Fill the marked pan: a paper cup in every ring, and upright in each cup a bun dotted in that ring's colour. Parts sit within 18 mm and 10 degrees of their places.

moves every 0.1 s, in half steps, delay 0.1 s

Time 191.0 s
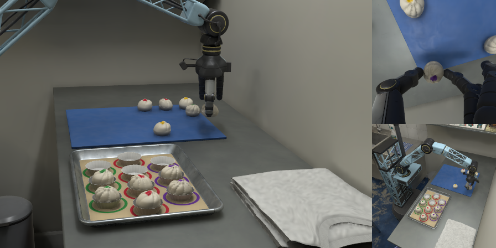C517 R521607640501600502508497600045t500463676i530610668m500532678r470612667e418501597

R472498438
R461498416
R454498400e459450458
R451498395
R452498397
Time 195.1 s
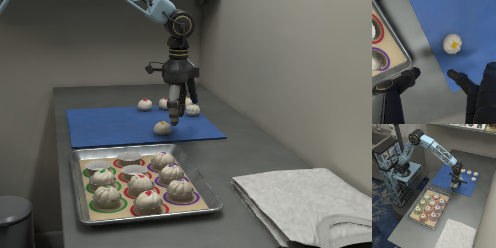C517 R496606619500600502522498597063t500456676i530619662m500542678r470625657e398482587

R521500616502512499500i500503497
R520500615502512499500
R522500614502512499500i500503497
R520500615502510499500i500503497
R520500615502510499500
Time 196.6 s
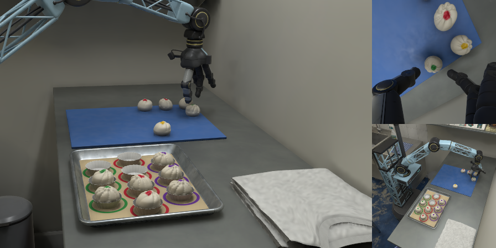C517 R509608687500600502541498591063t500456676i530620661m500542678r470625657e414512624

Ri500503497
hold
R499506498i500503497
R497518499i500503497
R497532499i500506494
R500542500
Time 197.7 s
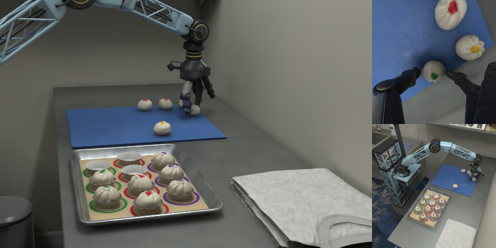C517 R508620687500600502541498591057t500458676i530621660m500538678r470622659e416515625

Rt500501500i500503497m500501500r500503497
Rt500501500m500501500
hold
Rt500503500m500496500
Rt500507500m500492500
Rt500510500m500489500
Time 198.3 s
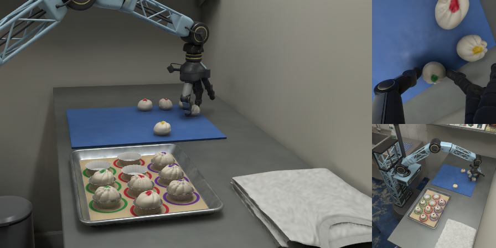C517 R508621687501600502541498591053t500460676i530624657m500537678r470624657e416515625

Rt500505500m500495500
Rt500502499i500498502m500496499r500499502
Ri500494505r500497503
R500494500i500493506r500494505
R500484500t500504499i500492506m500494498r500493506
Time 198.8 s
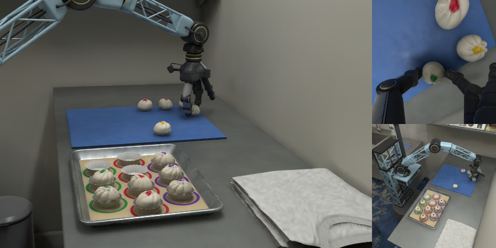C517 R508621687501600502541498591047t500463676i530620661m500533678r470622659e416515625

R500466500i500492506m500495499r500492506
R499448498r500493506
R499438498i500496503r500494504
R499444498
R500462500i500498501r500499500
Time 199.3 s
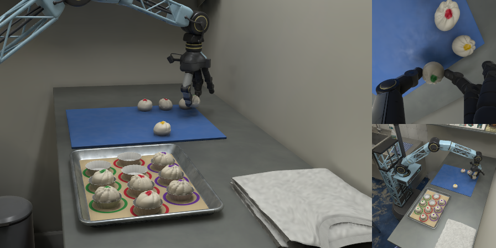C517 R508609687501600502541498591046t500463676i530612667m500533678r470611667e414511623

R500482500r500499501
hold
hold
R492500484
R483500466
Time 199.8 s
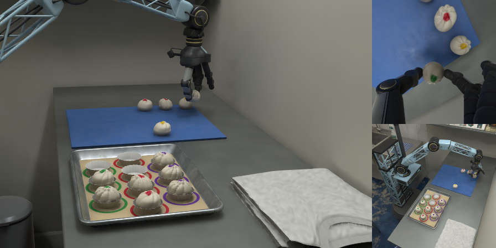C517 R507607685501600502541498591045t500464676i530610668m500532678r470611668e413510622

R470498434
R459496411
R451498395
R449498391
R448500394
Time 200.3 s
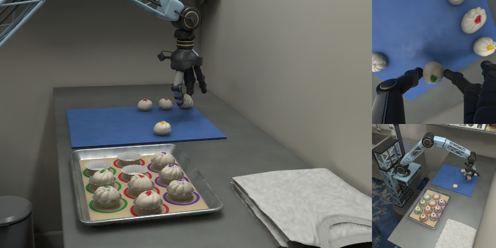C517 R498607665501600503541497591045t500464676i530610668m500532678r470610668e404493609

R449498391498502501500
R449498391
R449498391
R448500394e450458453
R448498394
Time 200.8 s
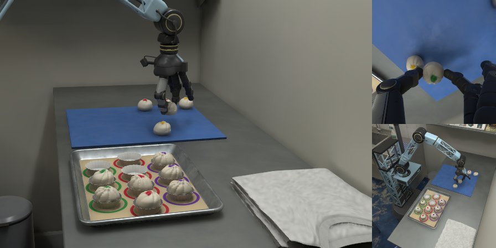C517 R485607637501600503542497591045t500464676i530610668m500532678r470610668e391480595

R448500394
R449498391
R449500391
R448498394
R450500393
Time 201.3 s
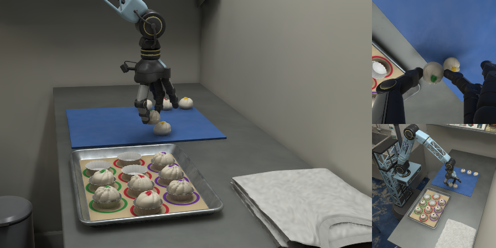C517 R472607610501600503542497591044t500464676i530610668m500532678r470610668e379472583

R449498391
R449500391
R447500392
R448500394
R448498394
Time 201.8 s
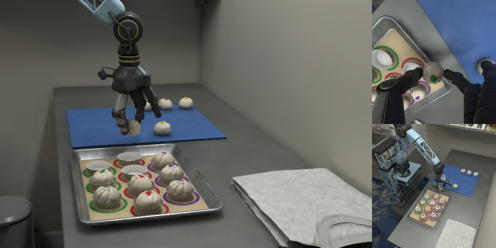C517 R459607583501600503541497591044t500464676i530610668m500532678r470610668e367466572

R450498393
R450500393
R454508402
R458516414
R468532433498500501500
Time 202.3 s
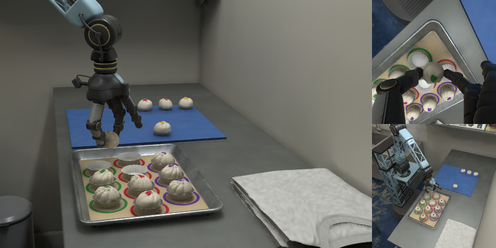C517 R447608558501600503541497591044t500464676i530610668m500532678r470610668e359464566

R479542452
R489546477
R496542491
R500532500
R501522502
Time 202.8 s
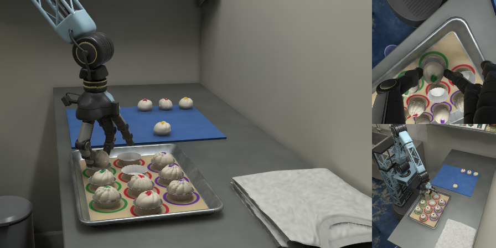C517 R444618551501600503541497591044t500464676i530610668m500532678r470610668e365465565

hold
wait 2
R500502500t500502500
Rt500501500m500499500
Rt500499500m500501500
R500498500
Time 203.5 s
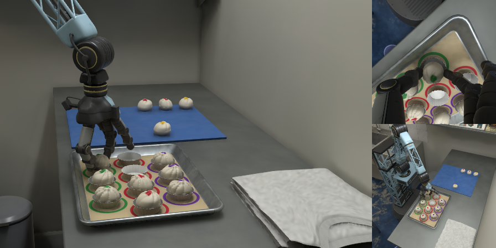C517 R444620551501600502541497591044t500464676i530610668m500531678r470610668e366466565

R500482500
R500462504t500499500i500501499m500501500r500501499
R503440525t500495500i500507495m500506500r500507495
R506432553t500492500i500510493m500510500r500511492
R512448583500502500500i500509493r500511492
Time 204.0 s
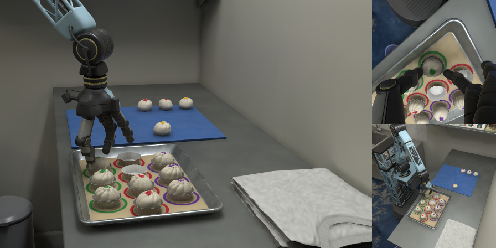C517 R445611554501600502541497591051t500461676i530614665m500535678r470614665e357464566

R513474605500504500500i500508494r500507494
R518494614500506500500
R515498617r500504496
R514500616503504501500i500501499
R515500617503506501500
